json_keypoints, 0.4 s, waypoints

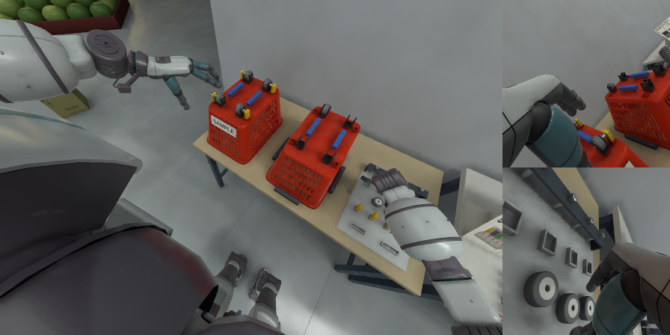R 592 -457 50, -36 -45 -82, 78 -62 0, 41, tips 21 16 153, 21 100 155, 8 54 93. L 481 430 417, 31 -29 -91, -68 60 -42, 119, tips 21 14 152, 30 -130 154, 6 -130 154. Base. Camera 108 31 809, 43 23 -87, 47 -88 0
{"right": {"points": [634.9, -403.7, 148.2, 568.0, -438.0, 49.8, 615.8, -476.3, 49.7], "thumb": [21.3, 15.6, 153.3], "index": [21.3, 100.1, 154.9], "middle": [8.4, 54.4, 92.8]}, "left": {"points": [444.0, 464.7, 525.7, 433.9, 471.5, 387.6, 528.2, 388.1, 446.5], "thumb": [21.3, 13.6, 151.9], "index": [29.9, -129.6, 153.6], "middle": [5.8, -130.1, 154.5]}, "base": [0.0, 0.0, 0.000]}

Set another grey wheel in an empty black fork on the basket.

{"right": {"points": [633.9, -404.3, 120.6, 567.6, -438.5, 21.7, 616.0, -476.8, 21.8], "thumb": [21.3, 16.5, 153.3], "index": [20.8, 99.9, 154.9], "middle": [8.4, 54.4, 92.9]}, "left": {"points": [444.1, 464.7, 525.7, 434.0, 471.5, 387.5, 528.3, 388.1, 446.5], "middle": [5.7, -130.1, 154.5]}}
